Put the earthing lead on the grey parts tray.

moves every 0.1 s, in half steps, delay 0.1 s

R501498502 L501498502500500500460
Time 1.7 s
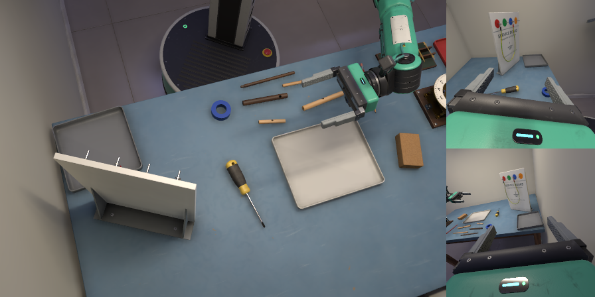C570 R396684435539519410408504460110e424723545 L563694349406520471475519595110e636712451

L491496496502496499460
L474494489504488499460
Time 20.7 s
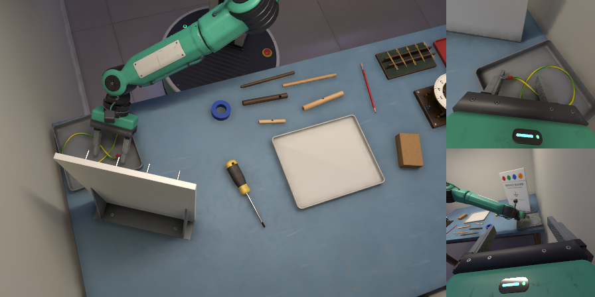C570 R396684435540519410408504460110e425723545 L440753332482568429403500525066e527669396

L504466505
L505440509
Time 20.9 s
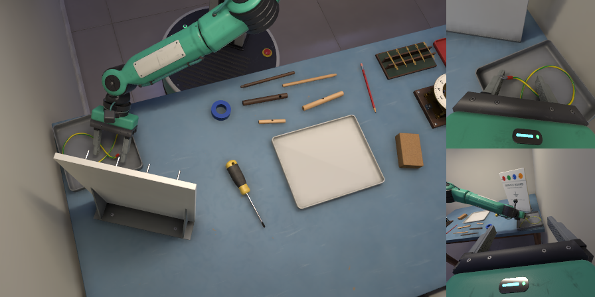C570 R396684435540519410408504460110e425723545 L440751332482568429403500526066e529667394

L507418519
L513408532
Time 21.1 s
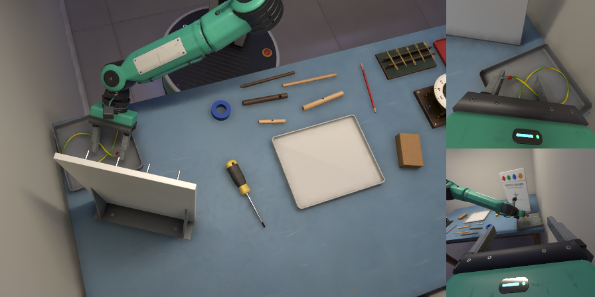C570 R396684435540519410408504460110e425723545 L440744333482568429403500525066e532661390

L516408550
L519414559e525436472
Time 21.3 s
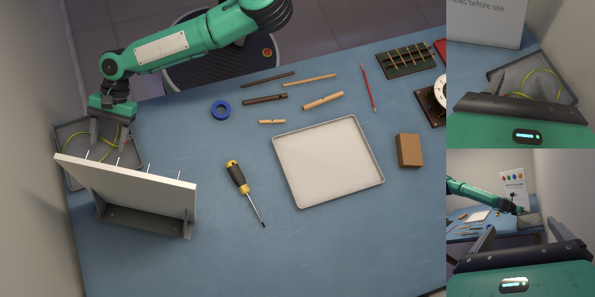C570 R396684435540519410408504460110e425723545 L442735337481568429403500526066e536654386

L518418564
L517430555
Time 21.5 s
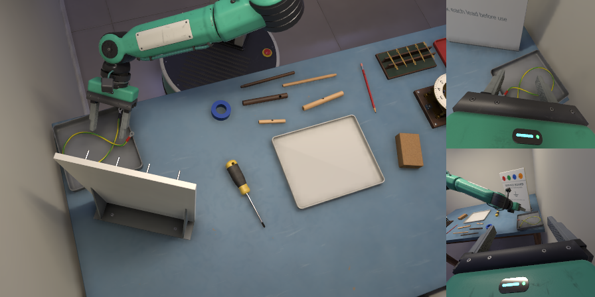C570 R396684435540519410408504460110e425723545 L443726344481568429403500526066e539647384

L514448542
L509468526
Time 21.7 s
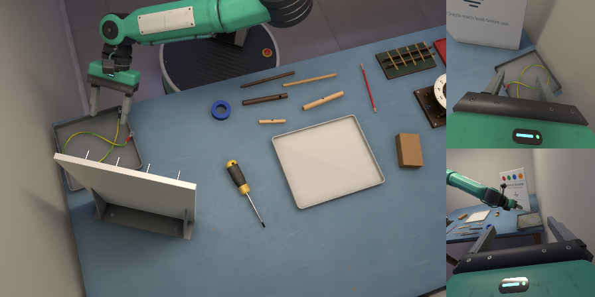C570 R396684435540519410408504460110e424723545 L445719349481568429403500526066e541644382

hold
L503496503
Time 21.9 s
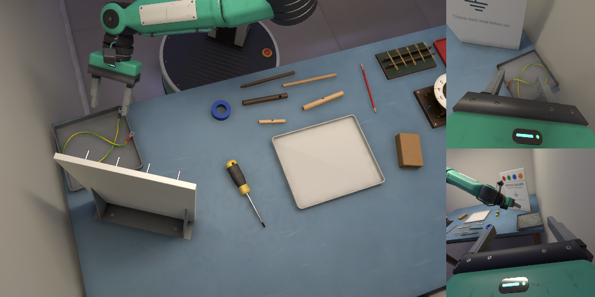C570 R396684435540519410408504460110e424723545 L445716351481568429403500526066e541642382

L502498501
hold
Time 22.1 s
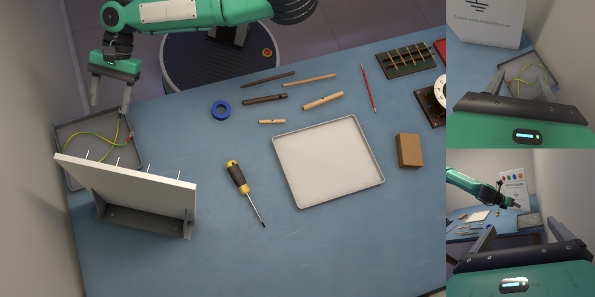C570 R396684435540519410408504460110e424723545 L445716351482568429403500525066e541643382

L504502501500504500460
L503514497502510499460
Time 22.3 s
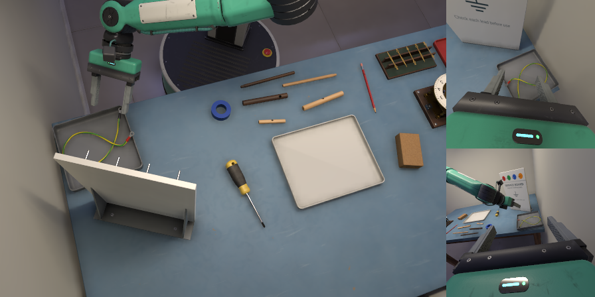C570 R396684435540519410408504460110e424723545 L445717351481568429404500526066e541643382

L504528493504518499460
L507542488507528496479
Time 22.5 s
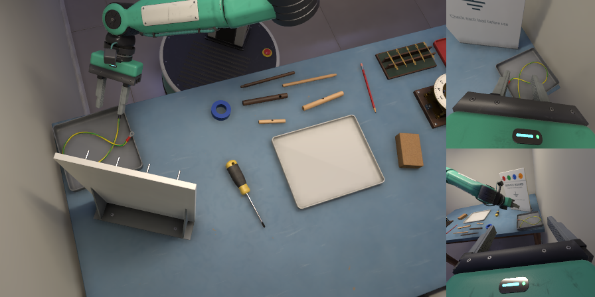C570 R396684435540519410408504460110e424723545 L445720351477569432405501532026e543644382

L509548487507532496500e527512493
L507550488507534496500
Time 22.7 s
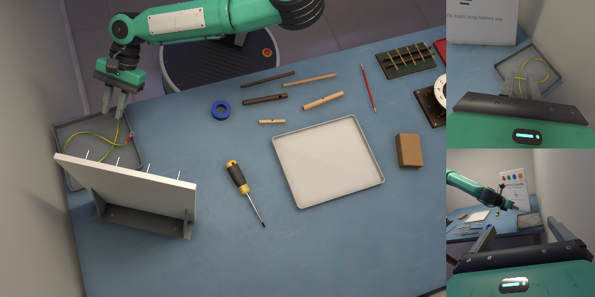C570 R396684435540519410408504460110e425723545 L446725349471572437410501543024e546645381

L507552488507536496500
L507554488509536495500
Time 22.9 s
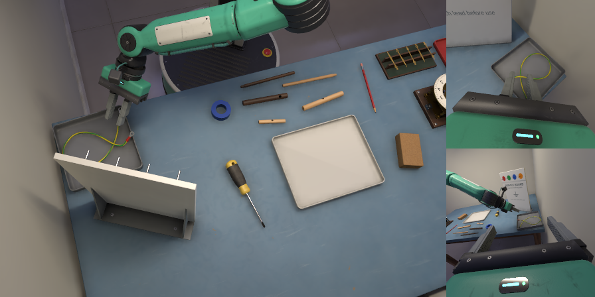C570 R396684435540519410408504460110e425722545 L446731348464574443416502554024e548647380

L509552487509534495500
L507552490509534495500
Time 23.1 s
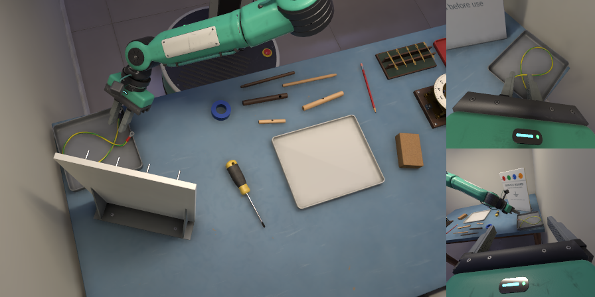C570 R396684435540519410408504460110e425722545 L447737346459577450424501565024e550649380

L506546492507532496500e501508502
L506538492505526496500e490506503
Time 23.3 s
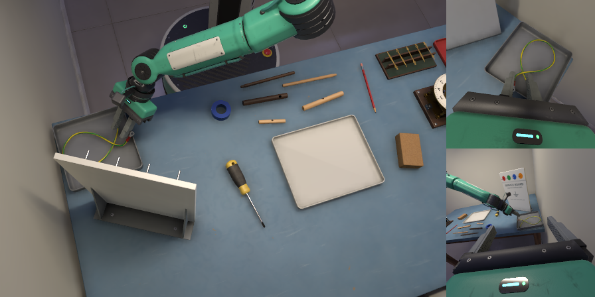C570 R396684435540519410408504460110e425722545 L448742345455579458432501573024e551650380

L505534496503518497500e489510505
L504536499502508499500e488520508
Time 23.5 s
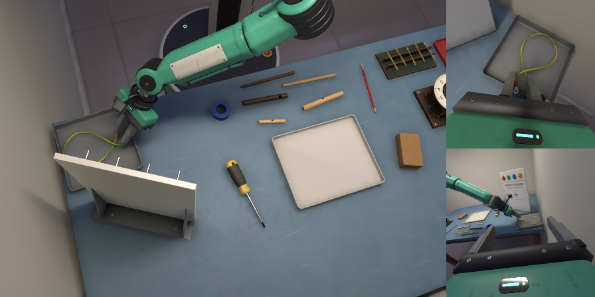C570 R396684435540519410408504460110e425723545 L448746344453580462437501578024e550651380

L504538499
L504538501
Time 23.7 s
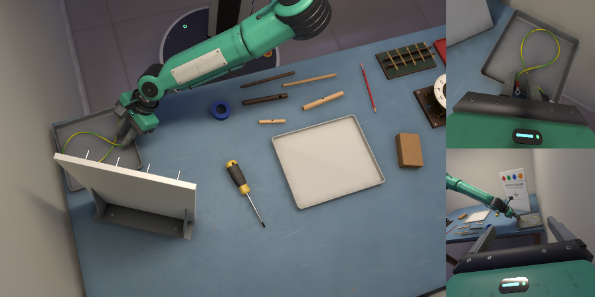C570 R396684435540519410408504460110e425723545 L448751344453580463438500579024e549654381

L504526501
L503512503
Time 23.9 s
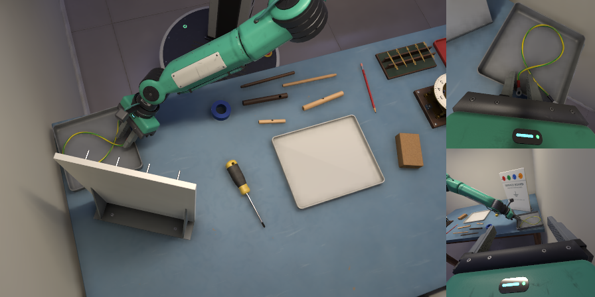C570 R396684435540519410408504460110e425723545 L448754344453580463438500579024e548656382

hold
hold
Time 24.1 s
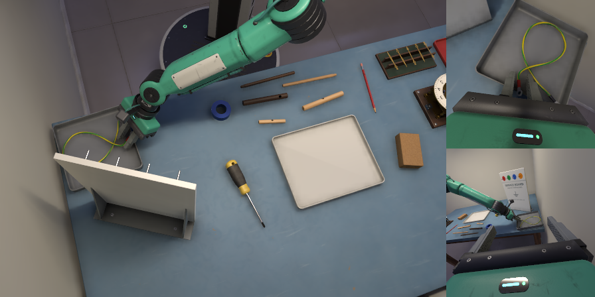C570 R396684435540519410408504460110e425723545 L448754344453580463438500579024e548657382

L502498501500500500476
hold
hold
